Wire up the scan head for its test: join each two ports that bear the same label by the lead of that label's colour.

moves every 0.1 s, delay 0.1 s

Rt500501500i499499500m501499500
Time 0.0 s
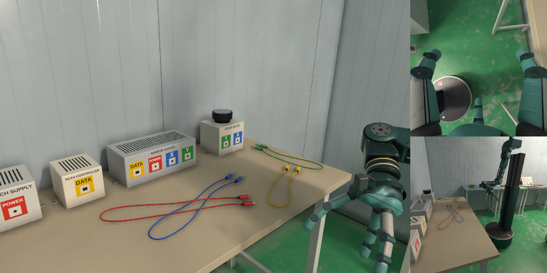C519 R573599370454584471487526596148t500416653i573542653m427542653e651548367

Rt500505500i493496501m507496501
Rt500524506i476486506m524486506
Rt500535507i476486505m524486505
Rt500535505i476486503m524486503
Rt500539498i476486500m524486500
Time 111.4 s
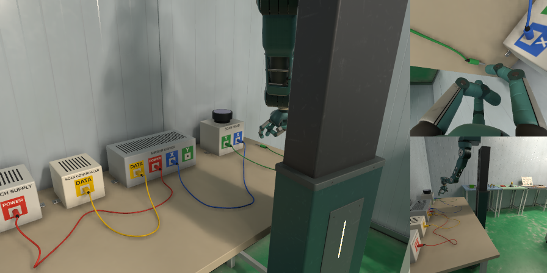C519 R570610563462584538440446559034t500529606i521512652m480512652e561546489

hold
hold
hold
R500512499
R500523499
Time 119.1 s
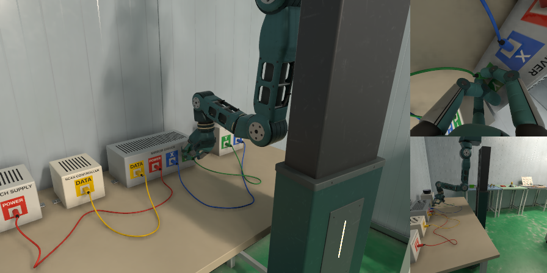C519 R488612507464583542446445563021t500529606i511507649m488507649e543562445

R493500508
R496500504
R500499499
R501499499
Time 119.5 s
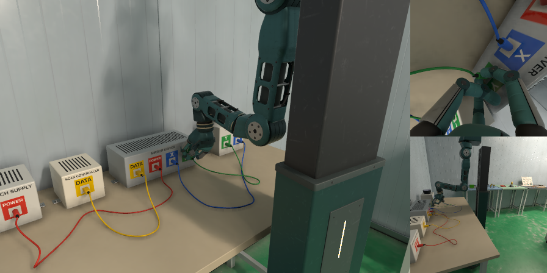C519 R488612507464583542446444563021t500529606i511507649m488507649e542562446

hold
hold
Rt500500498i509505498m491505498
Rt500500499
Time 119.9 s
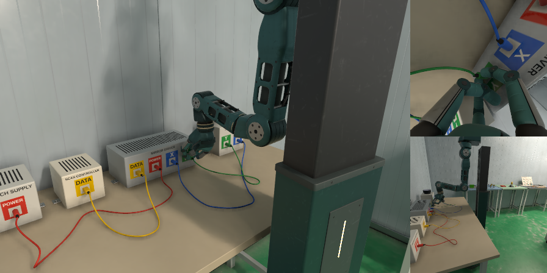C519 R488612507464583542446444563021t500529606i511507649m488507649e543562445

Ri509505498m491505498
Rt500500502i512507501m489506501
R500500499i505503504m496502504
Rt500500501i501500504m500500504
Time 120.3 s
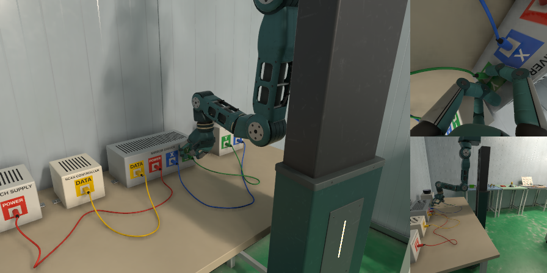C519 R488612507464583542446444563037t500529606i522513647m478513648e543562445

Ri497498504m503498504
hold
hold
hold
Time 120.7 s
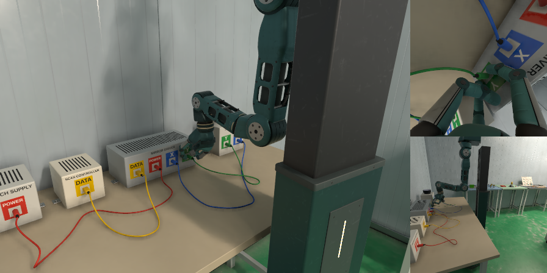C519 R488612507464583542446444563036t500529606i521512652m479512652e543562445

R504488496502500502500
R511475492504500503500
R523469494506500504500
R534469501508500505500
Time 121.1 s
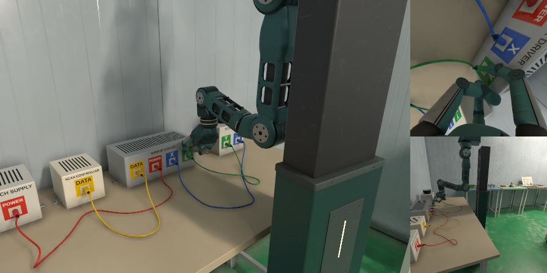C519 R491604505461580546448440560035t500529606i521512652m480512652e546562442

R542475508507500504500
R547482514506500501500
R549486517505500499500
R549487517505501499500
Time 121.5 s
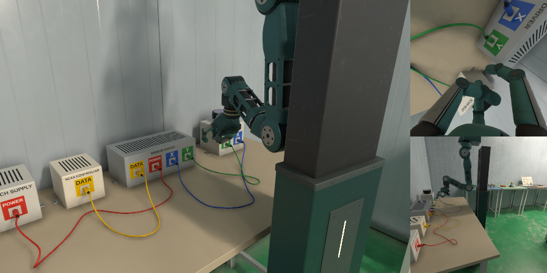C519 R510594510457573553450432554035t500529606i521512652m480512652e550561432

R544488514505501498500
R536490511504501498500
R527493509503501498500
R518495506502501498500
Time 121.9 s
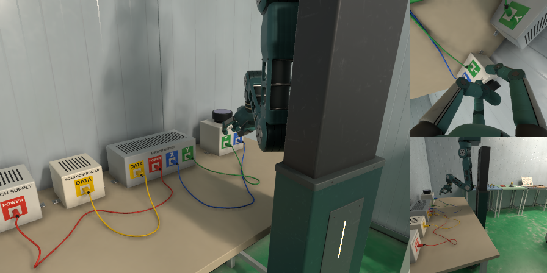C519 R527589516459570558450429550035t500529606i521512652m480512652e546561430

R509498504
hold
hold
hold
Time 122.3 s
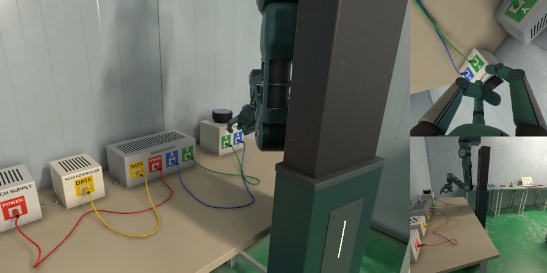C519 R531588517460570559449430549035t500529606i521512652m480512652e545561431

Rt500495513i511506501m490506501
Rt500482530i518510502m483510502
Rt500476533i522513504m477513504
Rt500480520i523513502m477513502
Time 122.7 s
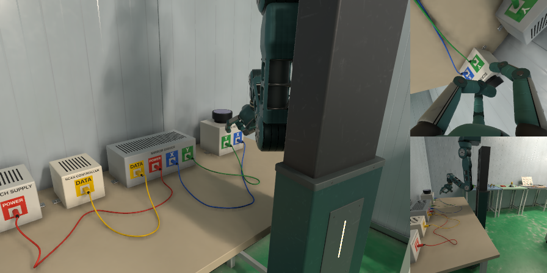C519 R531588517460570559449430549045t500520626i532518653m469518654e545561431

Rt500476515i523513500m477513500
Rt500465518i520512498m479512498
Rt500464516i516509498m483510498
Rt500458513i511507499m488507499
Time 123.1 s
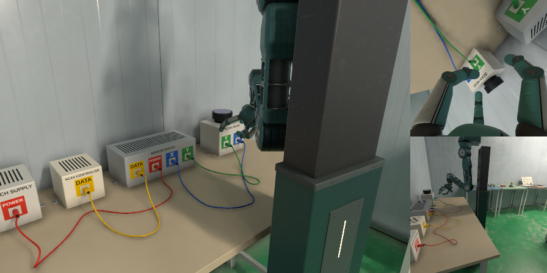C519 R531588517460570559449430549082t500485652i557533655m443533655e545561431

Rt500458505i509505499m491505499
Rt500460499i508504499m492505498
Rt500466494i507504499m493504499
Rt500472492i505503499m495503499
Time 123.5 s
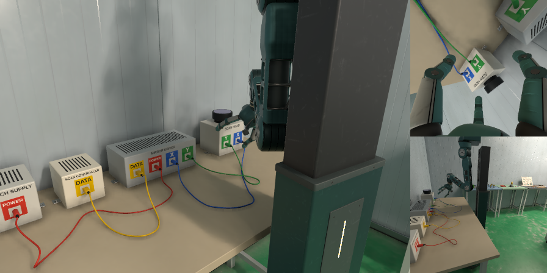C519 R531588517460570559449430549138t500431658i570540653m430541653e545561431

hold
Rt500492497
Rt500500499
hold
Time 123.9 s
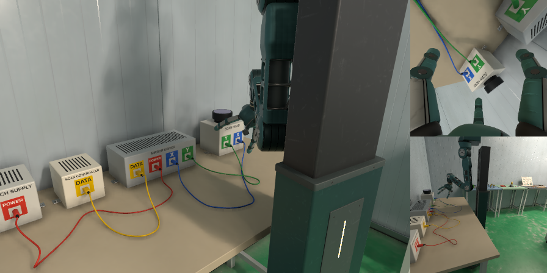C519 R531588517460570559449430549148t500414652i572542653m427542653e545561431

Rt500501500
hold
hold
hold
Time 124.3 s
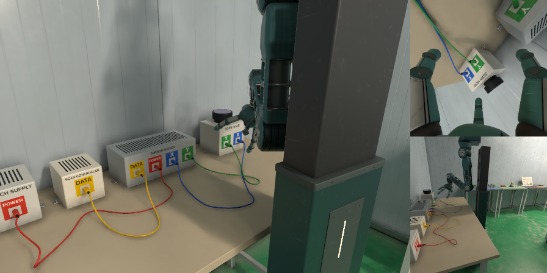C519 R531588517460570559449430549148t500416652i572542653m427542653e545561431

hold
hold
hold
hold
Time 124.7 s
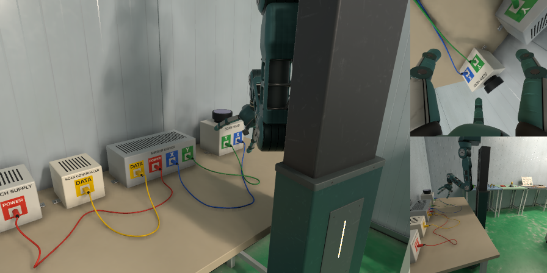C519 R531588517460570559449430549148t500416652i572542653m427542653e545561431

done
